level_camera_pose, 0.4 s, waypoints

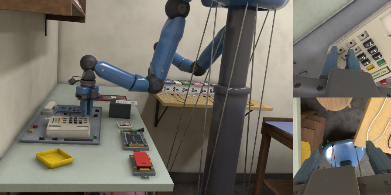R 89 305 2006, 0 100 0, 83 0 56, 94. L -240 372 1316, 0 100 -1, -59 -1 -80, 21. Base. Camera 441, 2 21 98, 100 -8 0
R522576751500600500583500556094 L440593579500600499441499420021 B500500500

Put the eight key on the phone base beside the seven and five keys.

L441593592500600500401500486021
